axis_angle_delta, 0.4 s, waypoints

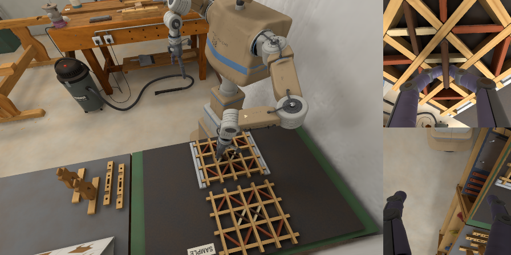R 345 -23 339, 0 0 -100, 0 100 0, 126, tips 0 -74 146, 0 74 147. L 321 406 68, 2 -5 -100, 86 50 -1, 3, tips 0 8 144, 0 -12 146. Base. Camera 627 752 881, -24 -56 -79, -90 44 -4

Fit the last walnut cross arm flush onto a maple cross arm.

right position: 0.0 0.0 0.0; rotation: 0.18 -0.90 0.40 0.1; index: 0.0 0.0 0.0
left position: -0.1 0.1 -0.9; rotation: -0.88 -0.47 -0.08 0.4; gripper: 0.0; thumb: 0.0 -2.6 -1.6; index: 0.0 4.0 -2.9
base: -0.1 0.1 -0.1
